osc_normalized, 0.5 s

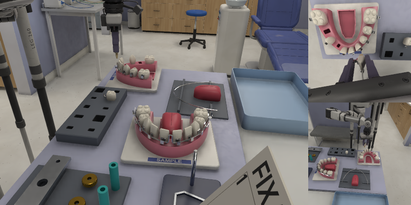R 545 217 143, 0 -1 -100, 59 -81 1, 28. Base. Camera 1114 -470 414, -44 75 -49, 86 51 1

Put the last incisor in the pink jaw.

[-0.076, 0.279, -0.028, 0.006, -0.009, 0.569, 0.62, 0.000, 0.000, 0.000]
